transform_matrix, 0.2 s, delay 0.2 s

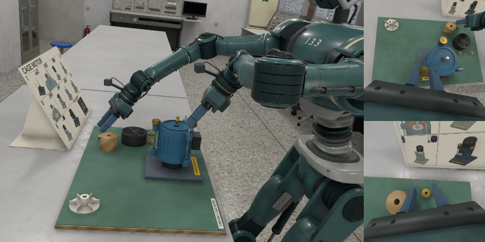R 680 -204 63, 59 15 -79, 25 -97 1, 40. L 412 47 201, 52 -13 -84, -25 -97 0, 24. Base. Camera 571 962 540, -13 -93 -35, -99 10 11
right matrix: 0.764 0.254 0.593 0.680 0.204 -0.967 0.151 -0.204 0.612 0.006 -0.791 0.063; gripper: 0.040
left matrix: 0.816 -0.246 0.523 0.412 -0.208 -0.969 -0.131 0.047 0.539 -0.002 -0.842 0.201; gripper: 0.024
base: 0.000 0.000 0.000

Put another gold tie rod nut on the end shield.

right matrix: 0.764 0.254 0.593 0.679 0.205 -0.967 0.151 -0.204 0.612 0.006 -0.791 0.063
left matrix: 0.806 -0.284 0.520 0.415 -0.240 -0.959 -0.152 0.030 0.542 -0.002 -0.840 0.196; gripper: 0.010
